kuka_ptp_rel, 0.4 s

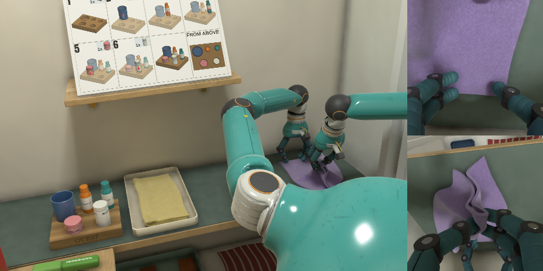R joints 137 35 -83 95 86 -79 -25, 526 90 89, 35 12 -93, -43 90 -5, 0, tips 0 -2 142, 12 14 145, -12 12 147. L joints 130 51 -98 62 -72 81 155, 670 180 28, 5 1 -100, -48 88 -2, 43, tips 0 30 145, 12 -29 147, -12 -29 146. Torso joints 318. Base. Camera -610 146 703, 88 25 -42, 24 -97 -6

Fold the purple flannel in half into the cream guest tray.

L: PTP_REL {A1 -0.36, A2 -0.06, A3 -0.06, A4 0.12, A5 -0.15, A6 -0.41, A7 0.10}
L: GRIP(42.9)
